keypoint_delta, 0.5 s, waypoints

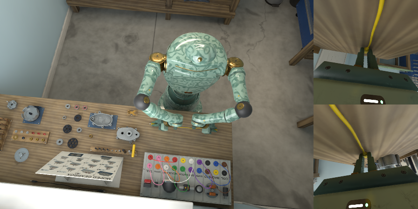R -13 1461 382, -71 70 7, -10 0 -100, 11. L 414 1461 341, 70 71 -13, 19 -1 98, 11. Base. Camera 1477, 0 94 34, 100 -1 0

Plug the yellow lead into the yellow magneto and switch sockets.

R503399467577554462567546488 L537399449414557491429549512 B500500500
